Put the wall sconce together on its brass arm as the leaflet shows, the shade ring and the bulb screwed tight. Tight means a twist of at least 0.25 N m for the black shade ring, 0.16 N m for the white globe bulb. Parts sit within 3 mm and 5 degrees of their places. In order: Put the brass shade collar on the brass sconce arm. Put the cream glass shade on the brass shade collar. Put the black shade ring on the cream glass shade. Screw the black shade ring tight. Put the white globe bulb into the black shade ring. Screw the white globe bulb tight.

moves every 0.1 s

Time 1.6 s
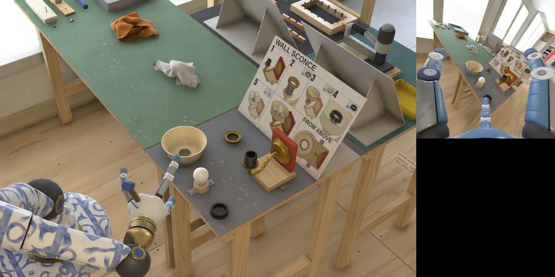C543 R470740473512507599598512487142t500418647i571541647m429541647e386707419

hold
B504501500
B514504500
B525507500
B530508500
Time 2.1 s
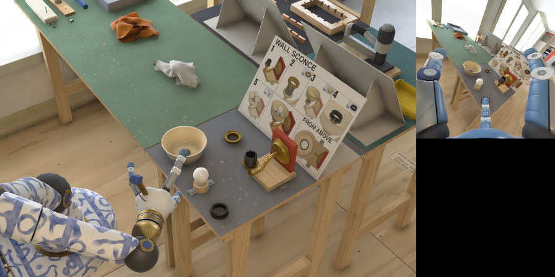C543 R473740478512507599598512487142t500418647i571541647m429541647e390707424

B527507500
B517505500
hold
hold
hold
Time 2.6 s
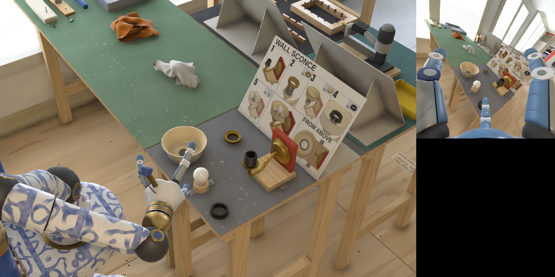C543 R479740484512507599598512487142t500418647i571541647m429541647e395707430

hold
hold
hold
R504491503493500499500t500505500i496498500m504498500
R509481508484501499500t500510500i491495500m509495500
R515472515474502499500t500511500i490494500m510494500
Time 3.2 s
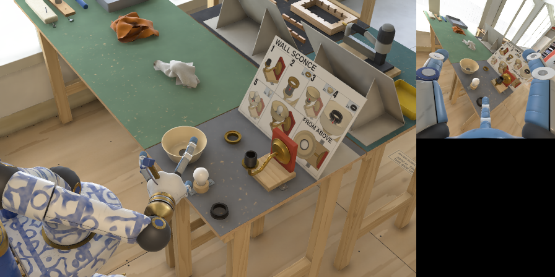C543 R481737486513519597598509485137t500423647i566538647m434538647e395701437

R519465521468501498500t500510500i491495500m509495500
R522464530465501498500t500507500i491495500m509495500
R523467538466502499500t500506500i491495500m509495500
R523475544469502499500t500505500i491495500m509495500
R522482547473502499500t500506500i491495500m509495500
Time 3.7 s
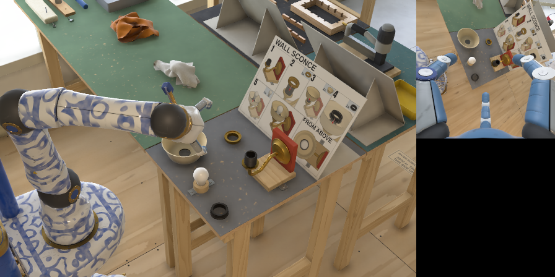C543 R492721502517573566598496481107t500436647i552530647m448530647e402684473

R521489549476502500500t500507500i491494500m509494500
R521496551479502500500t500508500i492495500m508495500
R520503551482501500500t500508500i496498500m504498500
R519508550484501500500t500508500i497498500m503498500
R518514549485501500500t500499500i499500500m501500500
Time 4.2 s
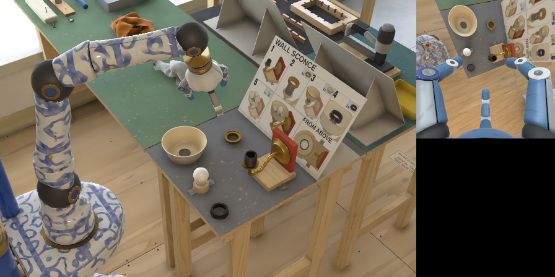C543 R504721528517593532598489481085t500448647i543525647m457525647e415684498

R517518548487501500500t500502499i490494498m510494498
R515521546489501500500i499499500m501499500e520516546
R514525543490501501500t500504500
R514529543492501502500t500504500
R514531540493501502500
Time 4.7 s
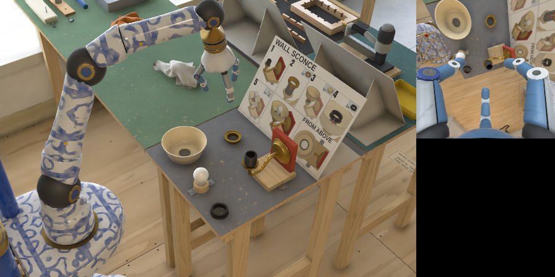C543 R512734553515598510598487482079t500451647i540523647m460523647e429694523

R512533538494501502500
R511536537496502502500
R510538535497503503500
R509540532498503503500
R509542530499504504500
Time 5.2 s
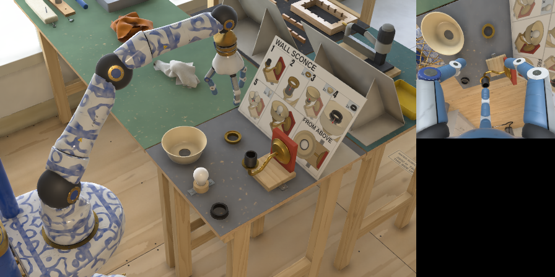C543 R518754573509600501597491479078t500453646i541523647m459523647e441709538

R508543527500504505500
R508545524500504504500
R507547520501504504500
R505549514501503503500
R503549508501502501500
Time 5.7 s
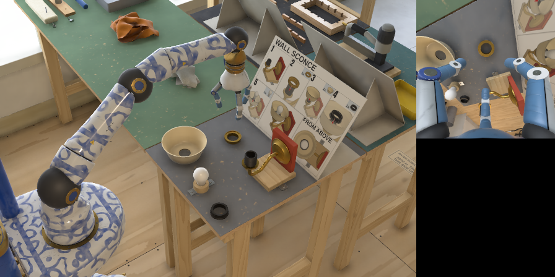C543 R522781585500600499596499471078t500453646i541523647m459523647e452726545

R501546505501501500500e494510512
R501541501
R501531500
R500519499
R500509499
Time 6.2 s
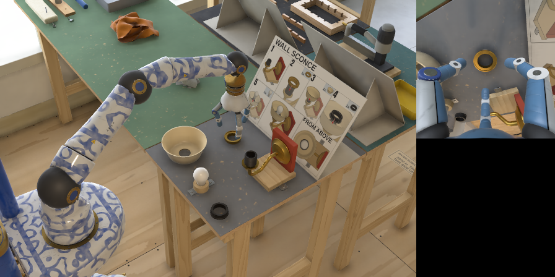C543 R522801586500600500595500470078t500453646i541523647m459523647e450730549

hold
hold
hold
hold
R498508502t500503500i497499499m503499499
R498517504t500505500i495498499m505498499
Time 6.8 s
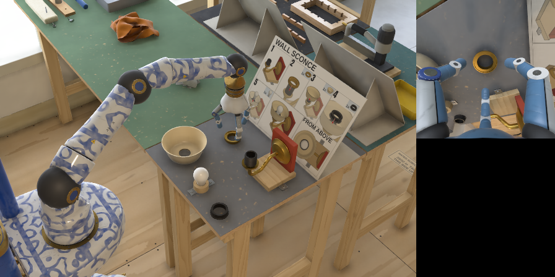C543 R522803586500600500595500470077t500453646i540523647m460523647e450731550

R499522504t500505500
R499521501t500505500i496498500m504498500
R499515500t500505500i496498500m504498500
R500509500t500505500i496498500m504498500
Rt500505500i496498500m504498500
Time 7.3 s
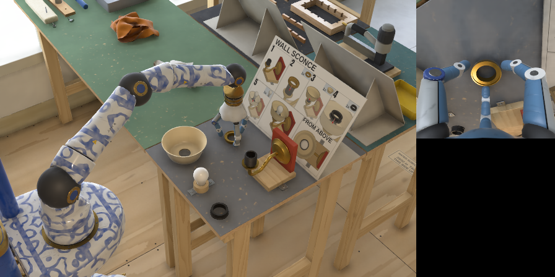C543 R521812587500600500595500470063t500461646i534520646m466520646e450734551

Rt500505500i496497500m504497500
Rt500505500
Rt500505500i497498500m503498500
Rt500501500i499500500m501499500
Rt500506498i492495498m508495498
Rt500512496i485491495m516491495
Rt500516495i481488493m520488493
hold
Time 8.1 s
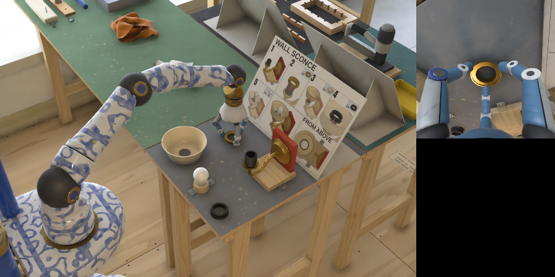C543 R521812587500600500595500470052t500467646i529517646m470518646e450734551

Ri482490493
R500498500
R500491500500499500500
R500483500
R500472499500497500500
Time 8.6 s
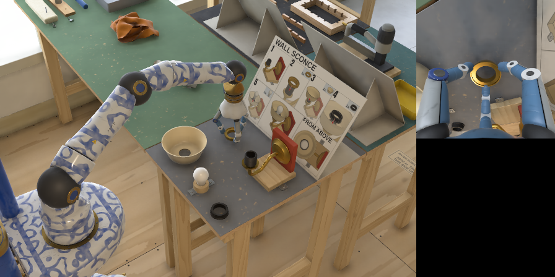C543 R521807587500600500596500472052t500467646i529517646m471518646e450733551

R500462500500494500500
R499455500500493500500
R500453499500492500500
R501453494500490501500
R502455487500489501500
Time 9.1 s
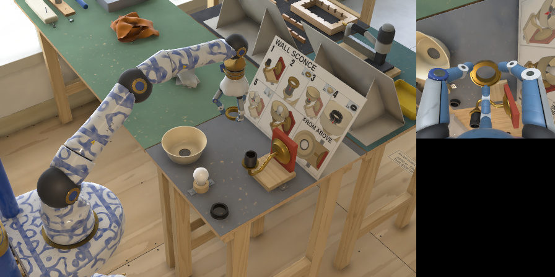C543 R522784586500600500599500486052t500467646i529517646m471518646e451726545

R505463475500489500500
R507472465499488500500e498483487
R509483457499489501500
R510492454500490500500m518488493
R511497452500491500500
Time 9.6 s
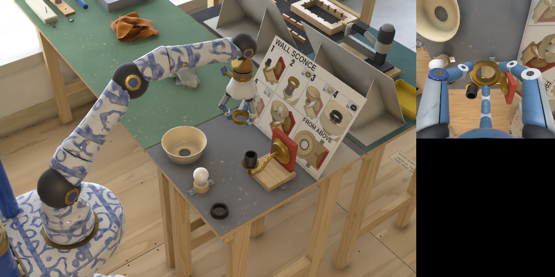C543 R526771564500600501600499509052t500467646i529517646m470518646e450715537

R510499453499491500500
R510500453499491500500
R510500453499491500500
R509502457499492500500
R507504465500493500500
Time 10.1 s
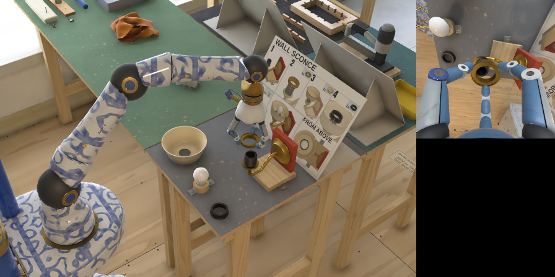C543 R532772539500600500597500526052t500467646i529517646m470517646e451709527

R504508479500495500500
R502511492499497500500e501502503
R500508499
hold
hold
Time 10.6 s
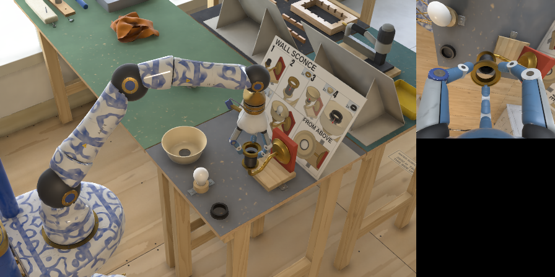C543 R532776535500600500596500529052t500467646i529517646m470517646e452708526

hold
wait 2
R500501501
R500503502
R500504502
R500505500
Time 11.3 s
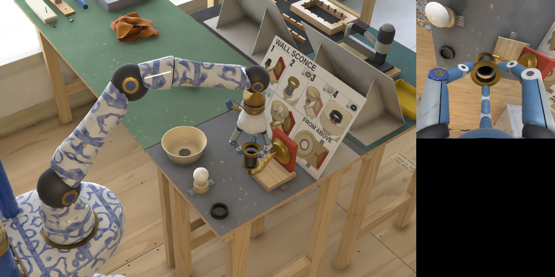C543 R532777536500600500596500529052t500467646i529517646m470517646e452709526

R500505500
R500505500m518487493
R500505500
R500504500
R500504500
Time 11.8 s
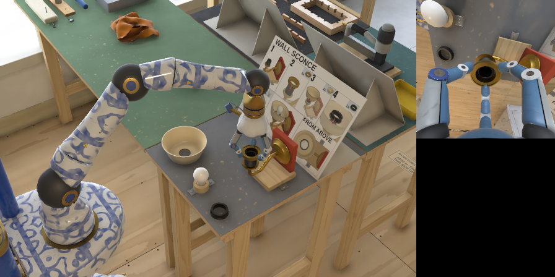C543 R532780536500600500596500529052t500467646i529517646m470517646e452709527

R500505500
R500505499
R500505499
R500505500
R500504500
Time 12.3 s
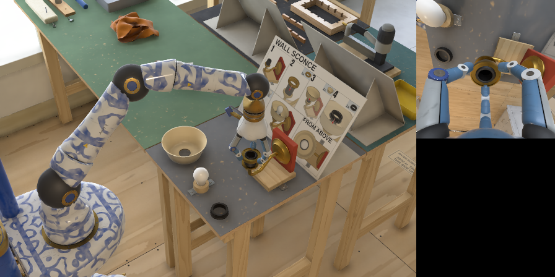C543 R532783536500600500596500529052t500467646i529517646m470517646e452710527

R500504500
R500505500
R500505500
R500504500
R499504500t500515495i484489494
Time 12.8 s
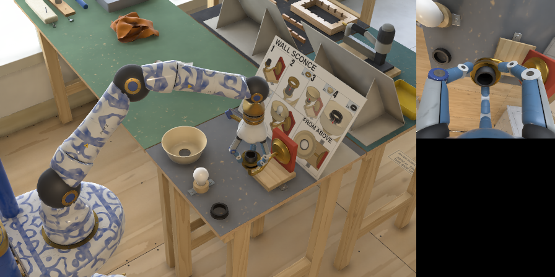C543 R532786536500600500596500529052t500467646i529517646m470517646e453710528

R499505500
R500505500
R501505500
R500504499
R500499500
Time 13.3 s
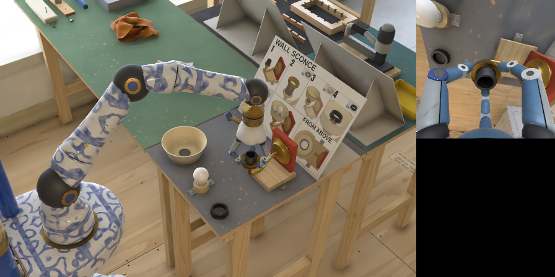C543 R532788536500600500596500529052t500467646i529517646m470517646e453711528

hold
hold
R500500500
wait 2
Rt500513496i485491495m517489493
Rt500498501i499500501m502498500
Rt500467502i524514503m472516503
Rt500439491i556532491m453527495
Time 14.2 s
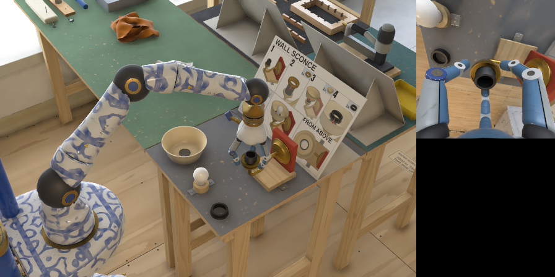C543 R532787536500600500596500529081t500449649i540523649m458524650e453711528

Rt500437483i556532487m441535483
Rt500458481i543525481m457525480
Rt500480487i521513485m476514484
Ri510506491
Rt500493494
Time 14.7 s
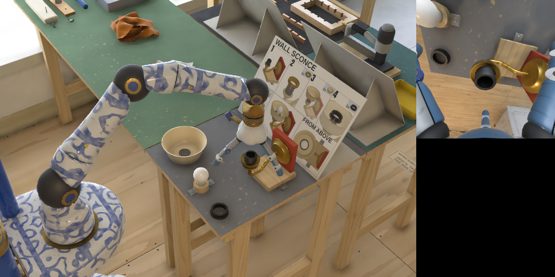C543 R532787536500600500596500529142t500392629i594554630m405554630e453711528

Rt500497497
Rt500499499m499501499
R500498500t500503502i497498502m503498502
R500491500t500509507i491495506m509495506
R500481500t500512509i489493508m511494508
R498470501t500511508i489494508m511494508
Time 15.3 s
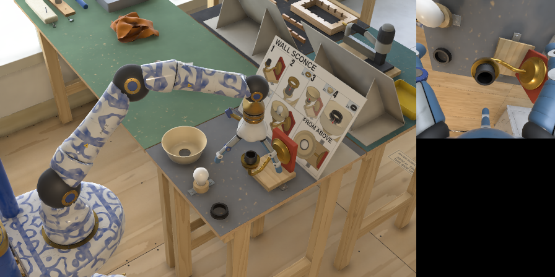C543 R532783536500600500596500529142t500398633i588551634m412551634e452710527

R492466504t500502501i498499501m502499501
R479474514t500506503i492496504m508495504
R467483523500501500500t500503503i497498503m503498503
R460491527t500502503i498499503
R459497527t500502502i500500501
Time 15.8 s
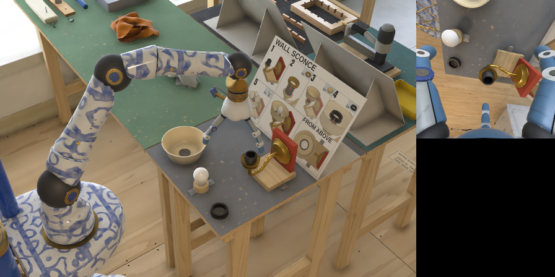C543 R519771545501600500596499528142t500406639i581547640m419546640e440701527

R459499527500500501500t500505502i494497503m506497503
R459499527t500502501i499500500m501500500e471488502
R459500527500501501500e472490501
R459501528e475491499
R460503527e477493498
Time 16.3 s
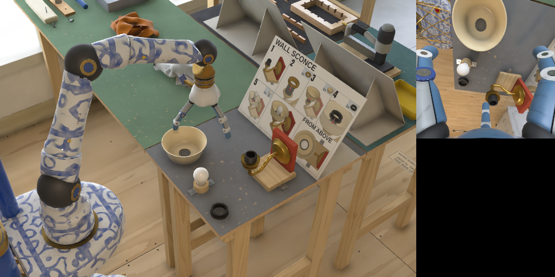C543 R496771560501600500596499528142t500408640i579546640m421546641e423694527

R462509525i501500500
R468521522m499500500
R477531516500501501500
R488536508
R497535502
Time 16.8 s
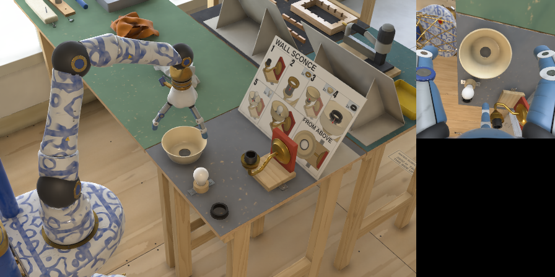C543 R481784570500600499596500527142t500408640i580546640m420546640e417694530

R500527500
R500517500
R500507500
hold
R500500499
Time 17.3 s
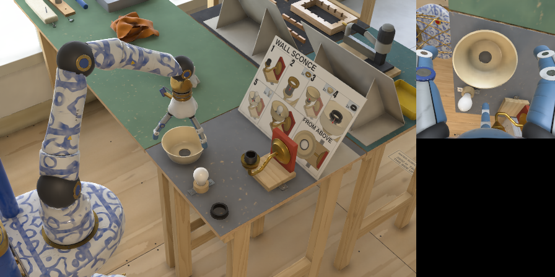C543 R481793571500600500596500527142t500408640i580546640m420546640e418696532

hold
hold
R500501500i499499501m501499501
R499508500t500505503i495497503m505497503
R499517499
R500522499i495497503m505498503
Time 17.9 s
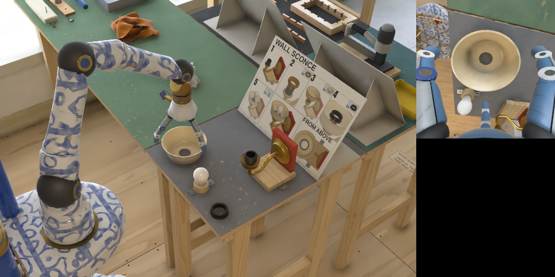C543 R481797570500600500596500527142t500411643i577544642m423544642e419697534

R500521500t500503502i497498503m503498503
R500515500i497499502m503499502
R500509500t500503502i497498503m504498503
Rt500503502i495497502m505497502
Rt500504502i495497501m505497501
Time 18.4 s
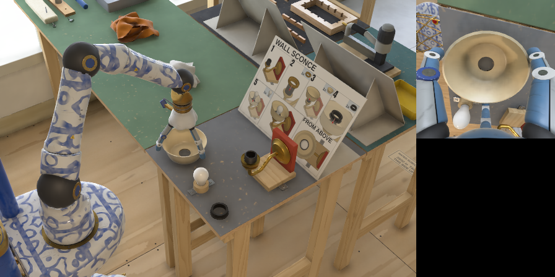C543 R481804570500600500596500527142t500415645i573542646m428542646e421699536

Rt500504502i496498501m505497501
Rt500504501i501501500m501500500
Rt500501500i498499501m502499501
Rt500506502i487492504m511494504
Rt500513504i476486506m522487505
Rt500520505i471483505m528484505
Ri472485505
hold
R500498500
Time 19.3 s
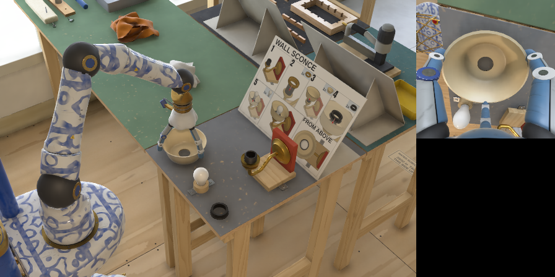C543 R481804570500600500596500527140t500420647i567539647m434538647e421699536

R500491500i474485505
R500480500
R500466500e490490489
R500455500
R500450500
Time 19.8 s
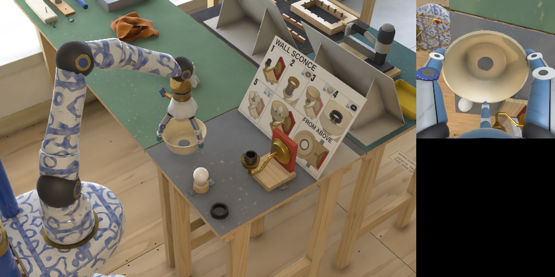C543 R481790570500600500596500527141t500420647i567539647m434538647e417695531

R502448498500500500500
R509450493
R518455487
R530467480
R538479475i474484505
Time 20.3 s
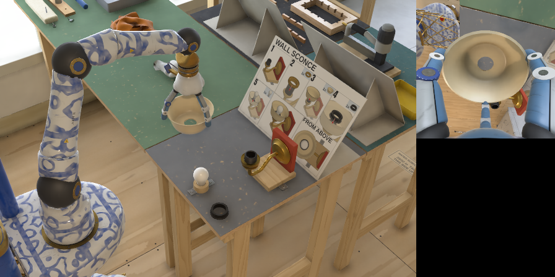C543 R489765565500600500596500527141t500420647i567539647m434538647e419691524

R543490472
R544497471e526512508
R544500470
R544500470
R544500470
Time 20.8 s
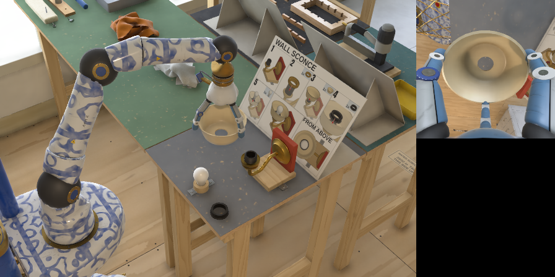C543 R513763549499600500596501527141t500420647i568539647m434538647e435698527

R543500471
R540503473
R534507477
R520511487
R506513496
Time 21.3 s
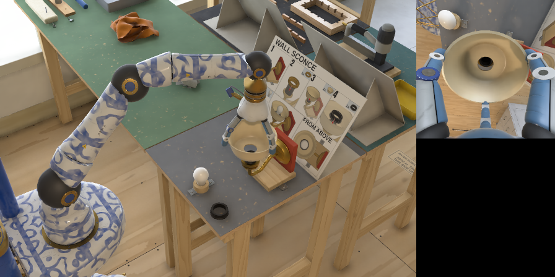C543 R532766536499600500596501527141t500420647i568539647m434538647e452708524

R500508500
hold
R499499499
Ri475483505m525486505
R500499500
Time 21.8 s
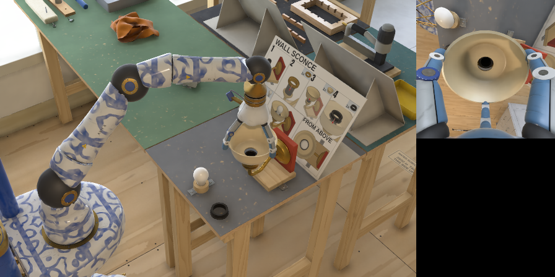C543 R532769536500600500596500527141t500419647i568538647m434538647e452708524

hold
hold
R500501500
R500503500
R500504500
